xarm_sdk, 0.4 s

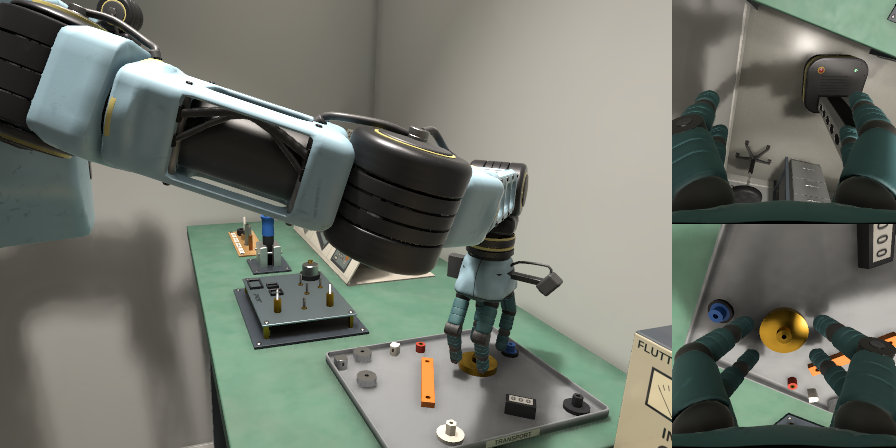R 545 -293 34, 0 0 -100, -95 -30 0, 52, tips 18 -34 131, 19 34 131, -19 34 131, -19 -33 131. L 281 382 273, 0 0 -100, 0 -100 0, 112, tips 19 66 131, 19 -66 131, -19 -66 131, -19 66 131. Base. Camera 11 -693 373, 57 78 -26, 81 -58 2
right.set_servo_cartesian([544.5, -293.5, 33.9, 179.9, 0.1, -72.4])
right.set_gripper_position(396)
right.move_thumb(18.2, -34.2, 131.0)
right.move_index(18.6, 34.0, 131.3)
right.move_middle(-18.6, 33.8, 131.1)
right.move_ring(-18.6, -33.5, 130.6)
left.set_servo_cartesian([281.2, 381.7, 273.4, 180.0, 0.1, 0.1])
left.set_gripper_position(850)
left.move_thumb(18.6, 66.1, 131.0)
left.move_index(18.6, -66.1, 131.0)
left.move_middle(-18.6, -66.1, 131.0)
left.move_ring(-18.6, 66.1, 131.0)
base.move(0.0, 0.0, 0.0)

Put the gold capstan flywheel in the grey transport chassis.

right.set_servo_cartesian([544.6, -293.3, 16.5, 179.8, 0.0, -72.5])
right.move_thumb(18.2, -34.8, 131.3)
right.move_index(18.6, 33.9, 131.3)
right.move_middle(-18.6, 33.5, 130.6)
right.move_ring(-18.6, -33.8, 130.6)
left.set_servo_cartesian([281.2, 381.6, 273.5, 180.0, 0.1, 0.1])
base.move(-0.1, 0.0, 0.0)
